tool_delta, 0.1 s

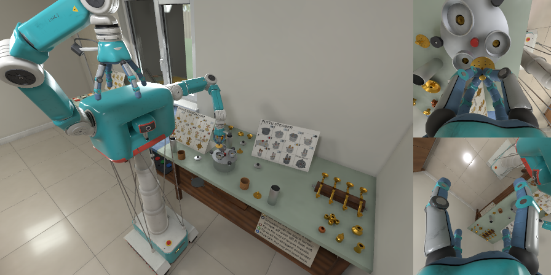R -243 184 538, 0 100 0, 61 0 79, 126, tips 0 -73 123, 72 0 123, 0 72 123, -72 0 123. L 87 769 1106, 1 100 0, 0 0 -100, 6, tips 0 10 122, 9 0 123, 0 -9 123, -10 0 123. Base. Camera 970, 0 55 84, 100 0 0

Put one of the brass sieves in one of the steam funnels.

R502500500500500500500t500500500i500500500m500500500r500500500 L499499500500500500494t500476482i466500470m499534469r535500469 B514500501
